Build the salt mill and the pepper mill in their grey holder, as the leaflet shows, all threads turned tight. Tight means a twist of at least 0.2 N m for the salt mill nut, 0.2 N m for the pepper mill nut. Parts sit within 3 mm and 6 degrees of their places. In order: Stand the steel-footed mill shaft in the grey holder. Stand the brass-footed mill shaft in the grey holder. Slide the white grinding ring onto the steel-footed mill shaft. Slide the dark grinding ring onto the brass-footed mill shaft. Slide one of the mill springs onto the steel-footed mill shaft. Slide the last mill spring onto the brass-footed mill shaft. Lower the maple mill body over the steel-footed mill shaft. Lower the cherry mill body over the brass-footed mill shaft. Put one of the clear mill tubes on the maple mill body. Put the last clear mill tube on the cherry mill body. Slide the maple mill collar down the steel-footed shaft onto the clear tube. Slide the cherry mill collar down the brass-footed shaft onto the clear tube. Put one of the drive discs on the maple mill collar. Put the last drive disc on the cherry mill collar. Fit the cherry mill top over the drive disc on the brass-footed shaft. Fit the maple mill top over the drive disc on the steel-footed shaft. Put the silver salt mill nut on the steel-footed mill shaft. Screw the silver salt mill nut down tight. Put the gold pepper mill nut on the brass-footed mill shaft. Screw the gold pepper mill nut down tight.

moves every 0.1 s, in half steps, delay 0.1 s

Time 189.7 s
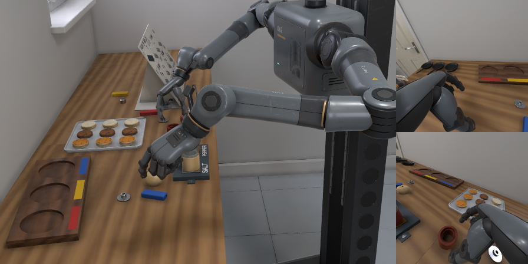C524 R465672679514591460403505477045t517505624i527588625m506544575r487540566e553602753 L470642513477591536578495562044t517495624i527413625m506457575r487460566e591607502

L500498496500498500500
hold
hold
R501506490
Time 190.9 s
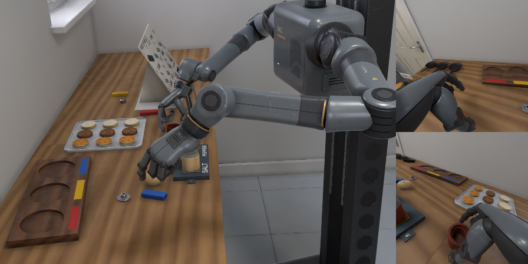C524 R466682672514591460403505477045t517505624i527588625m506544575r487540566e552614751 L469641512477591535577495564044t517495624i527413625m506457575r487460566e591607502

R500502500
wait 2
Rt500502500i500497500
Rt500504500i500495500
hold
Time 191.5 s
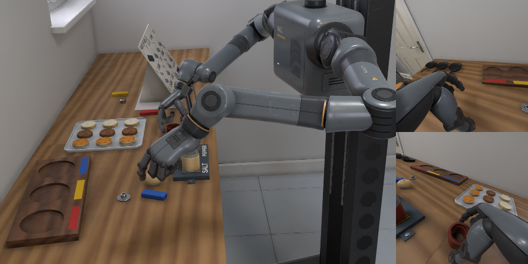C524 R466682672514591460403505477043t517505624i527586625m506544575r487540566e552615751 L470641512477591535577495564044t517495624i527413625m506457575r487460566e591607502

Rt500503500i500495500
Rt500503500i500495500
Ri500495500
Rt500503500i500495500
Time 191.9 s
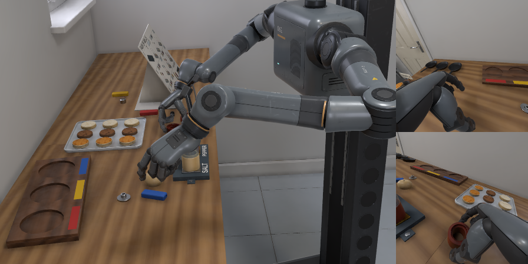C524 R466682672514591460403505477036t517509624i527580625m506544575r487540566e552615751 L470641512477591535577495564044t517495624i527413625m506457575r487460566e591607502

Rt500503500i500495500
Rt500503500i500499500
Ri500496500m500500499
Rt500508500i499491499m500500497r500500497
Rt501512499i499487498
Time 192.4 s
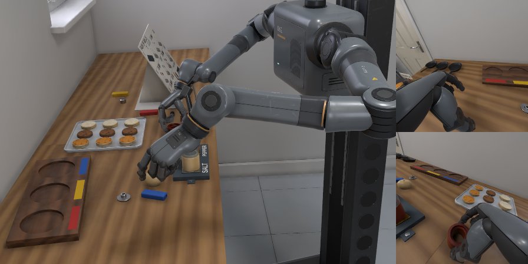C524 R466682672514591460403505477033t517511624i526576625m506544574r487540566e552615751 L470641512477591535577495564044t517495624i527413625m506457575r487460566e591607502

Rm500500497r500500497
Rt502515498i499486497m500500497r500500497
Rm500500497r500500497
Rm500500497r500500497
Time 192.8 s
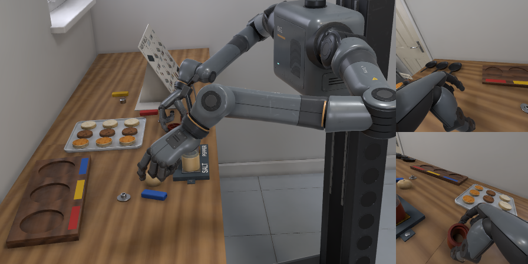C524 R466682672514591460403505477031t516512623i526576625m506544570r487540562e552615751 L470641512477591535577495564044t517495624i527413625m506457575r487460566e591607502

Rt502514499m500500497r500500497
hold
R500496500m500500497r500501498
R500490500
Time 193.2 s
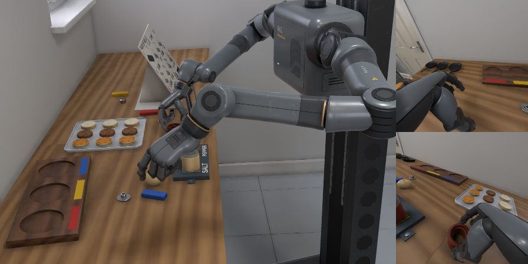C524 R466682672514591460403505477031t516512623i526575625m506544567r487540559e552615751 L470641512477591535577495564044t517495624i527413625m506457575r487460566e591607502

R500480496
R499466490500496500500m500501498r500501499
R495450474500488500500
R491438457500480500500
